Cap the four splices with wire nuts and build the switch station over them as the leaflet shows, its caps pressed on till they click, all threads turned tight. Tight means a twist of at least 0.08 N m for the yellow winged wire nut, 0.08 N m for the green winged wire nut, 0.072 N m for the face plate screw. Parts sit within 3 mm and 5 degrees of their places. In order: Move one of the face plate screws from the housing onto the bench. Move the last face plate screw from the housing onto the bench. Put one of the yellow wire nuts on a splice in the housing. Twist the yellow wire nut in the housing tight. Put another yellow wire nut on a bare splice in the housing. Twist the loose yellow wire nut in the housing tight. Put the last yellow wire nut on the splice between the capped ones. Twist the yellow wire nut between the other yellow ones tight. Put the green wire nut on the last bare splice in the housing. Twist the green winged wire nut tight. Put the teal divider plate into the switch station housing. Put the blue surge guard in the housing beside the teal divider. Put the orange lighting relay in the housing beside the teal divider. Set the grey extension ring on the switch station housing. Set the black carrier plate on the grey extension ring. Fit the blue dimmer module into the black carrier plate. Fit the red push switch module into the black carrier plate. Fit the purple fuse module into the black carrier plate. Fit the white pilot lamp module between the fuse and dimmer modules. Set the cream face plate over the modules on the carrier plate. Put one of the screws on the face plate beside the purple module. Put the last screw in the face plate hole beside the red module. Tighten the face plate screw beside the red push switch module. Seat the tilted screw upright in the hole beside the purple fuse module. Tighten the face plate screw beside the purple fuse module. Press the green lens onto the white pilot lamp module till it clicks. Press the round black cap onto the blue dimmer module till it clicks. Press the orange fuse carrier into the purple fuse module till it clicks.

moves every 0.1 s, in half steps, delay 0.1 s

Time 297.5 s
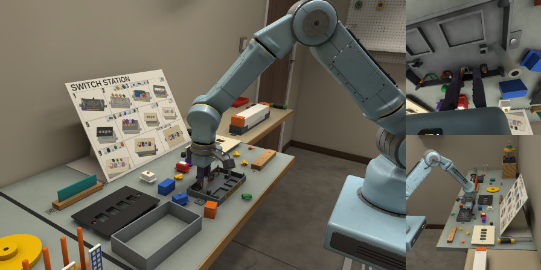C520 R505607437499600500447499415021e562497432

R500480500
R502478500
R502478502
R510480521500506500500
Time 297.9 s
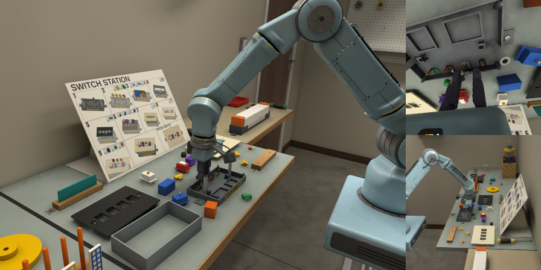C520 R505602437499600499447499415021e564494432

R520482546500514500500
R533490572500524500500
R540500588500532500500
R543508597500536500500
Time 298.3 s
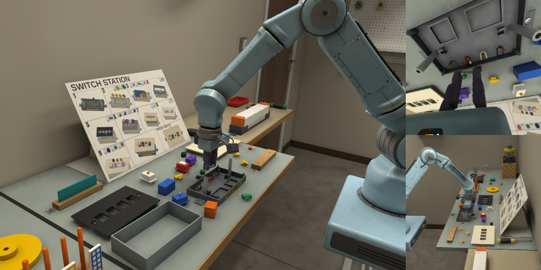C520 R511600451499600500434499425021e568491438

R545512597500538498500
R543518595500536498500
R541522592500536500500
R533526576500528500500
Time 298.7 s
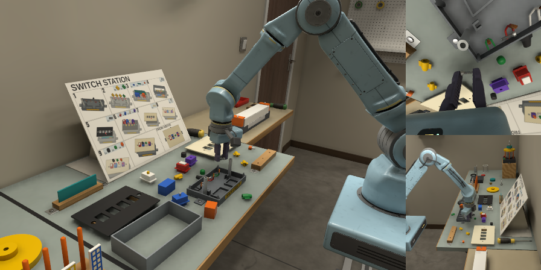C520 R520604472500600499416499446021e570492448

R523526553500516500500
R513516527500508500500
R505506509
hold
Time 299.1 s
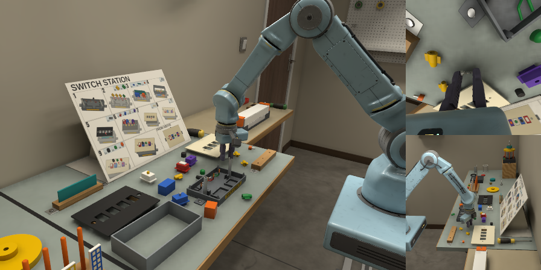C520 R523607479500600499412499453021e569493452

hold
hold
hold
R500506500
R500514500
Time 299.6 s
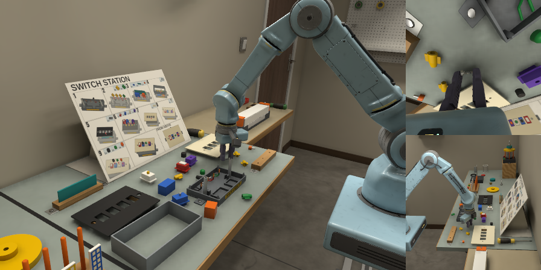C520 R523607479500600499412499453021e569494452

R500518500
R500516500502500500510
R500508500502500500507
hold
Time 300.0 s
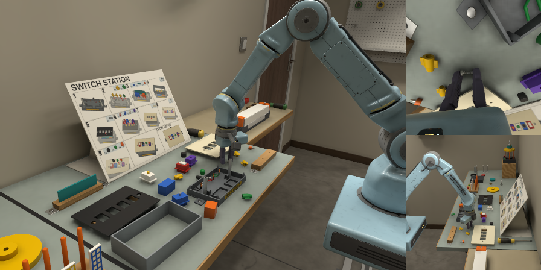C520 R523611479500600500412500453025e567495453

hold
R500498500
R500490500
R500478500
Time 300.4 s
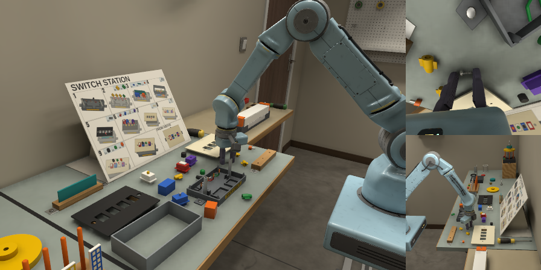C520 R523611479500600500412500453028e567495453

R498468500
R496462498
R497454494500508500500
R497446488500520500500
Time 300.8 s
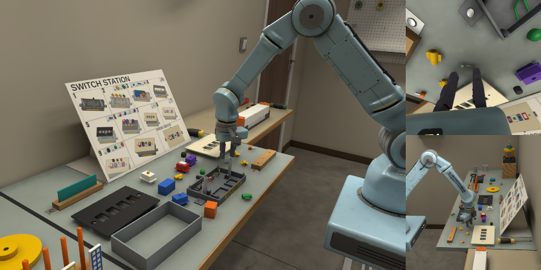C520 R523603479500600500412500453028e571491450

R494448479500546500500
R489458473498568500500
R487470471498578500500
R489478473500582500500
